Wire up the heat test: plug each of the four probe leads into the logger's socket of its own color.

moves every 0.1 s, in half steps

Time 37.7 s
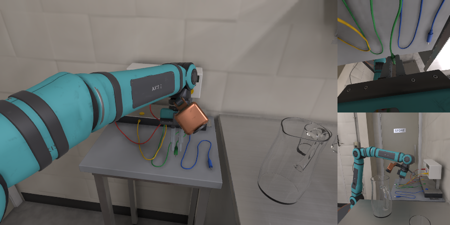C530 R506598369498592460600501498011

R514388484499386498500
R512390497499370498500
R510398506499360498500
R500420521501356498500
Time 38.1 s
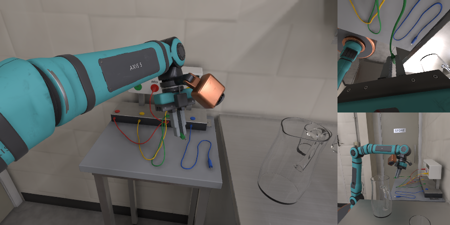C530 R508583367520592465586501551011

R483446538501354498500
R457472564501352498500
R433486589501352498500
R415494606502352499500
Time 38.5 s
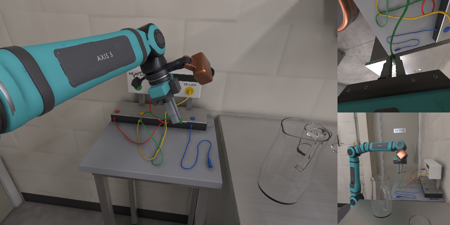C530 R505575374539592490523501597011

R405498613504354499500
R399498615504354501500
R395498616504354501500
R393498617504358501500
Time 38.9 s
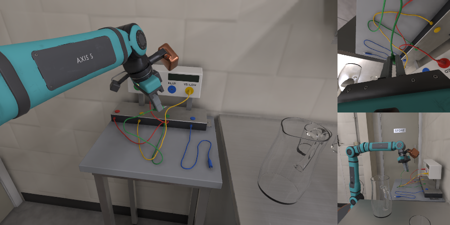C530 R489575394532592524438501579011

R393498615504366501500
R394498612503388503500
R400498604503414503500
R421498588503446503500
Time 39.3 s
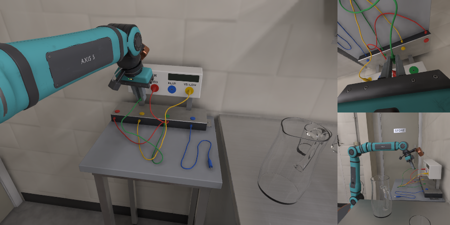C530 R473575411511591539403501525011

R443500565502470501500
R467498540
R484498523
R493496512501498502500
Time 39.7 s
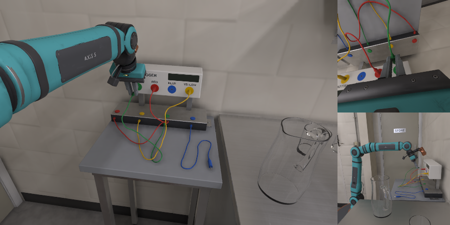C530 R466575420506591541401501513011

R498498507
hold
hold
hold
R501496504
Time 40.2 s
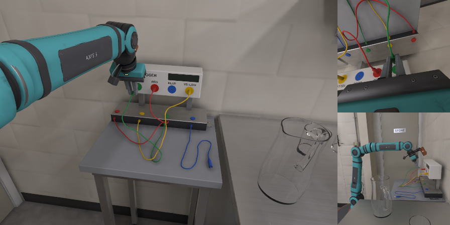C530 R465575421505591541401500512011

R503496510
R505496517502500499500
R506496521
R506494521
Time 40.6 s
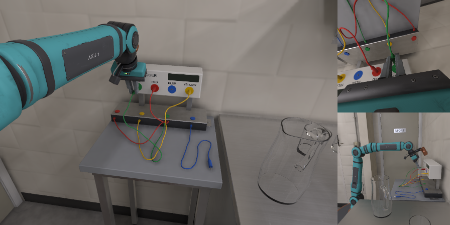C530 R466575424505591541401500512011

R505494519
R504496515
R501498512
R501498510
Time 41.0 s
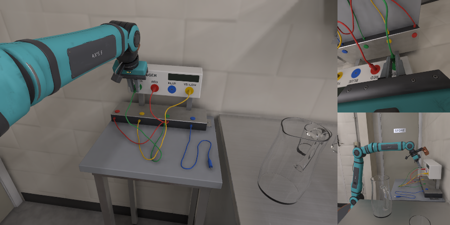C530 R467574427505591541401500512011

R501496510
R502496514502500499500
R503498518
R503500518504500499500
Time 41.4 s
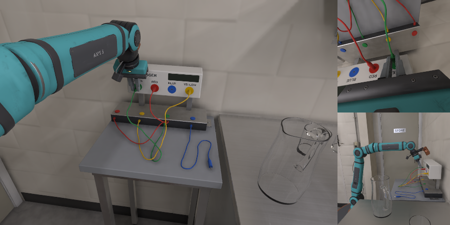C530 R467574429505591541401500512011

R503500520506500498500
R503500518
R503502518506500500500
R503502518
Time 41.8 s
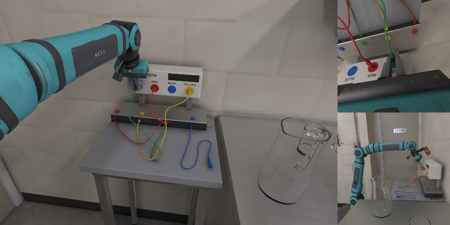C530 R467574431505591542401500512011

hold
R502500508502502499500
R501498502500502500500
R499498498
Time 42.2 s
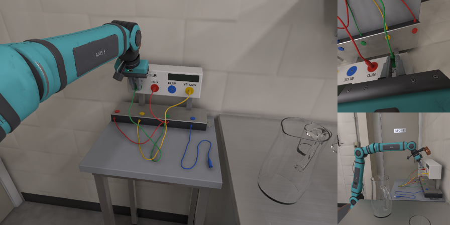C530 R467574431505591542401500512011

R501498496500500500500
hold
hold
hold
